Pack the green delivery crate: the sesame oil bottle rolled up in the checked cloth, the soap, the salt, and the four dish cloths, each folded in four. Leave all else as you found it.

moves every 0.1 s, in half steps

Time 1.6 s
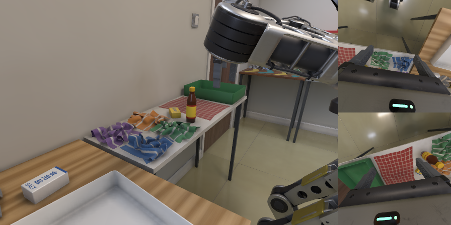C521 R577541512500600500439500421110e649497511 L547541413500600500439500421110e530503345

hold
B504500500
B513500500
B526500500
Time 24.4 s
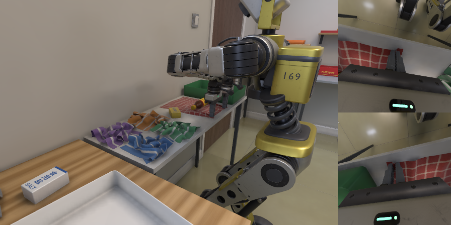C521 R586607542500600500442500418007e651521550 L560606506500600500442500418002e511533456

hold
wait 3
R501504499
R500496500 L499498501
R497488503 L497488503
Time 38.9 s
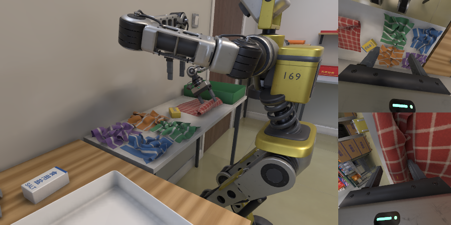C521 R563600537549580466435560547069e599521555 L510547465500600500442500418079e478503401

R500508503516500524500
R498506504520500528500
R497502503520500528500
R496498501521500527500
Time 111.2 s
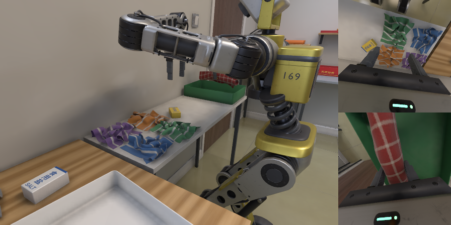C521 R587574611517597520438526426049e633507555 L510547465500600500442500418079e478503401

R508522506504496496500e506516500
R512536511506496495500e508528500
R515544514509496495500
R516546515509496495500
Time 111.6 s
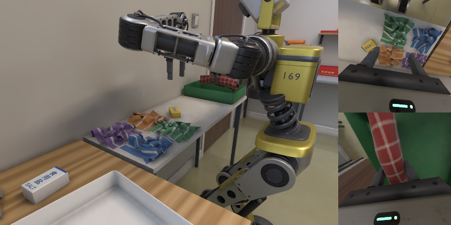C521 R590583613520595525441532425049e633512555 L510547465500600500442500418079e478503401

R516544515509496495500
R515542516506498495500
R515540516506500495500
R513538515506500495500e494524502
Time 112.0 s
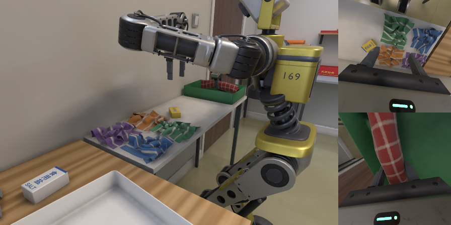C521 R593592617523593530444538427049e632515556 L510547465500600500442500418079e478503401

R513536515507498496500
R515530514
R512522513501500499500
R509516513
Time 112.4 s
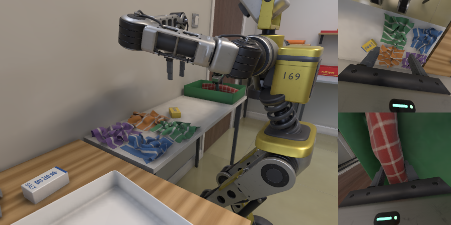C521 R596599620524592532445540427049e630519556 L510547465500600500442500418079e478503401

R508514512
R507508507e490494501 Le500500500
R505502506e487484501
Re492484500
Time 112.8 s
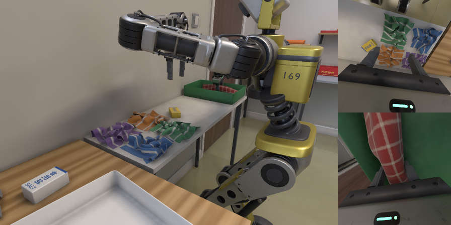C521 R597600622524592532445540427049e628518557 L510547465500600500442500418079e478503401

hold
R500498500501500499500
hold
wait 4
R500500500
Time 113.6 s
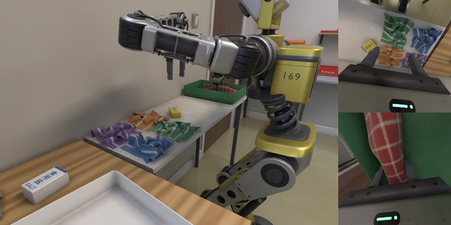C521 R597600622525591533445541427049e627517557 L510547465500600500442500418079e478503401

R500502500
R500504500
R500504500
R500504500e494496500
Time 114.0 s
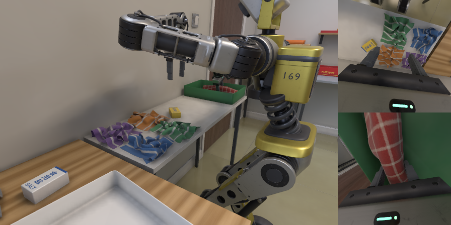C521 R597601622525591533445541427049e627518557 L510547465500600500442500418079e478503401

R500504500e494494500
R501502501e493494501
R501504501e493496501
R501506501e497500500
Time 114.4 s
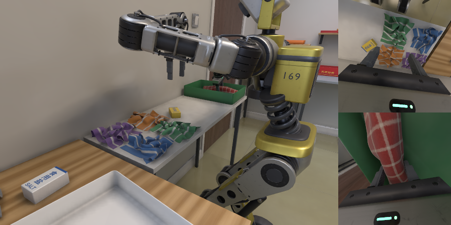C521 R597602622525591533445541427049e625517557 L510547465500600500442500418079e478503401

R500498500
hold
R500500500
hold
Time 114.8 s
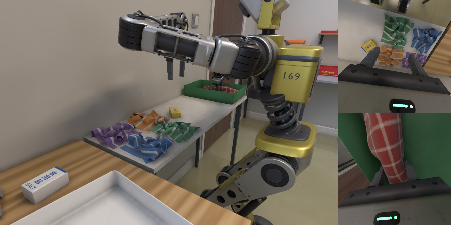C521 R597602622525591533445541427049e626517557 L510547465500600500442500418079e478503401

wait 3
R500500500500500500490
R501500499
hold
R500498497
R499498499499500501510
R499496499e508508500
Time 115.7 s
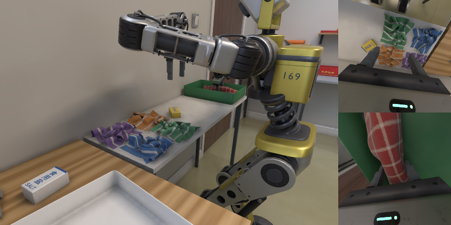C521 R597602622525591532445541427059e626516557 L510547465500600500442500418079e478503401

R497496497500500500514e511508498
R499496496e510506499
R496492496e507502499
R495484494e510500499
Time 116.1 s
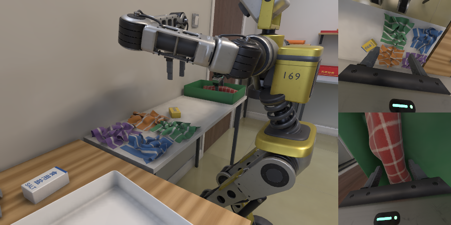C521 R597600621524591532445541427073e628518557 L510547465500600500442500418079e478503401

R492474491500500500503e517502498
R492464488
R490460485
R488456484
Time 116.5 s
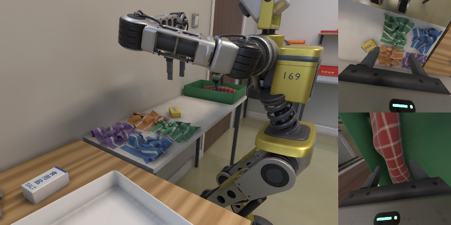C521 R595593619524591533445541427076e632517556 L510547465500600500442500418079e478503401

R486458481499502501500
R483458475498506504500
R482456468497508505503
R481454461494510508500
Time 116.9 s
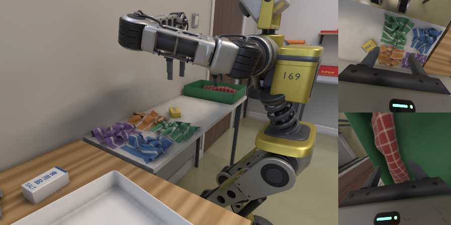C521 R592584613523592531441538429079e635514555 L510547465500600500442500418079e478503401

R479452455492514509500
R476450449491518514500
R472448445489520515500
R471446437488524516500
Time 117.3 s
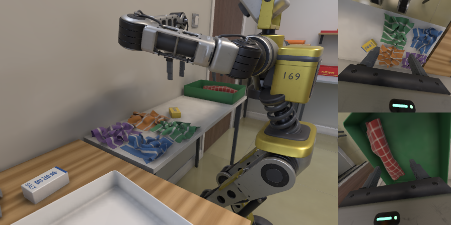C521 R586573603517596522430528435079e639512554 L510547465500600500442500418079e478503401

R468446434486526518500
R472452442488522516500
R479462455491518514500
R488478471494512508500
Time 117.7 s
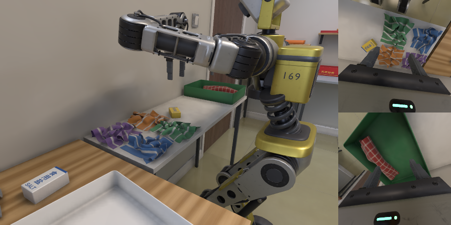C521 R581563590509599513417514445079e641511553 L510547465500600500442500418079e478503401

R495492488497504503500
R499500499
hold
hold
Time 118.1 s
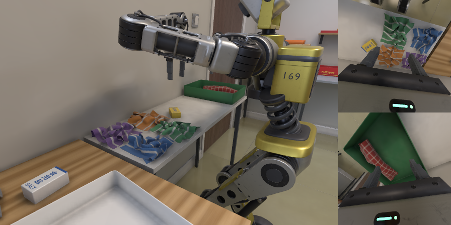C521 R580562589508599511416513447079e641510553 L510547465500600500442500418079e478503401

R489500488499502501500 L489500491501494501500
R475500472499506501500e489488502 L476500476504488504500
R453500451497510503500 L457504458505478509500
R439500434496514504500 L442506444505470512500
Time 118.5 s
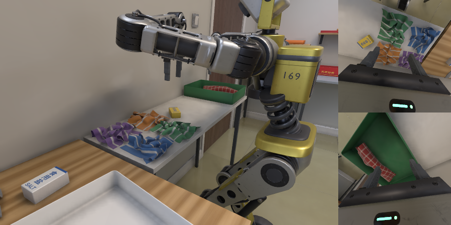C521 R575562583507599510414511450079e639509554 L505547461497600502450500413079e478503394

R432504427494516505500 L434510438505466512500
R432504424494516505500 L434512435503466513500
R435506427494514505500 L436514437503466513500
R436506431494514505500e450484504 L436514437502468514500
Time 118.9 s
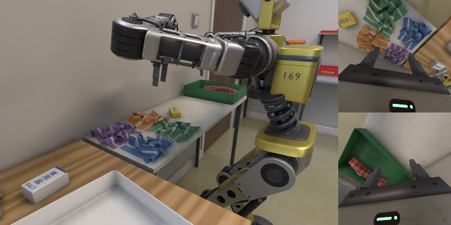C521 R562563569505600506409507459079e629507555 L492549449488599503470500405079e479507377

R437506433494514505500e449484503 L437516438502468514500
R440506433496512504500e448486501 L437518438502468514500
R443510436496510504500e449490500 L438520440501468513500
R445510439496510504500 L441520440499470514500
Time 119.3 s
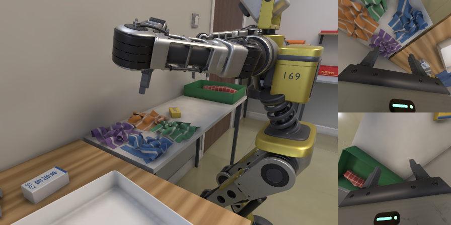C521 R547564553502600502405502469079e618503556 L477553434476597501497500400079e483511363

R448510442497510503500 L441522440499470514500
R451510445499508501500 L442522441499470514500
R453510448499506501500 L441522443498470513500
R456512451499504501500 L444524443498472513503
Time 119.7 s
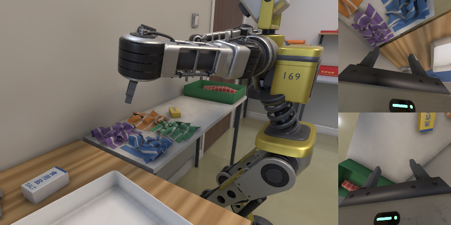C521 R537567541501600500403501475079e607503555 L464558421468594494519500402079e488515354

R459514454499504501500 L445526444498472513500
R459516454499504501500 L447528443496472514500
R460522455500504500500e450498486 L448532445495472512500
R463526455501504501500 L448536445494472514500
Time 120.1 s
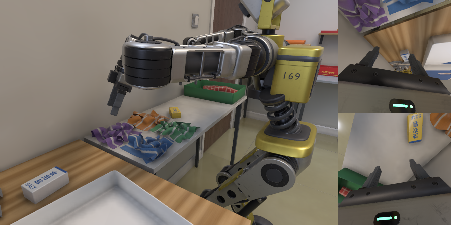C521 R528570531501600500403501478079e596503552 L453564409462591484539500408082e492518348

R464528457 L449538446492470515500
R464532460500502500497 L449540446491470514500
R465534461500504500500 L451542448491470514500
R468538461 L452544446489468512503
